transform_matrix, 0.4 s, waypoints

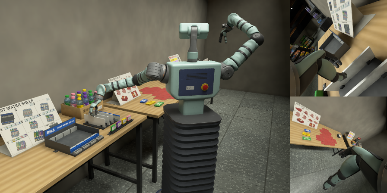R 382 -410 612, 0 0 -100, 100 0 0, 81, tips 13 -10 103, 18 89 104, 3 90 105. L 301 641 90, 0 0 -100, 77 -64 0, 25, tips 12 -21 104, 18 -58 105, 4 -59 105. Base. Camera -1418 581 759, 94 -18 -30, -19 -98 0
right matrix: -0.001 1.000 0.002 0.382 1.000 0.001 0.002 -0.410 0.002 0.002 -1.000 0.612; gripper: 0.081; thumb: 0.013 -0.010 0.103; index: 0.018 0.089 0.104; middle: 0.003 0.090 0.105
left matrix: 0.640 0.769 0.000 0.301 0.769 -0.640 -0.002 0.641 -0.002 0.001 -1.000 0.090; gripper: 0.025; thumb: 0.012 -0.021 0.104; index: 0.018 -0.058 0.105; middle: 0.004 -0.059 0.105
base: 0.000 0.000 0.000

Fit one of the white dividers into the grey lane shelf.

right matrix: -0.001 1.000 0.002 0.382 1.000 0.001 0.003 -0.410 0.003 0.002 -1.000 0.612
left matrix: 0.639 0.769 0.000 0.303 0.769 -0.639 -0.002 0.641 -0.002 0.001 -1.000 0.064; gripper: 0.015; thumb: 0.013 -0.026 0.105; index: 0.018 -0.054 0.105; middle: 0.004 -0.054 0.105
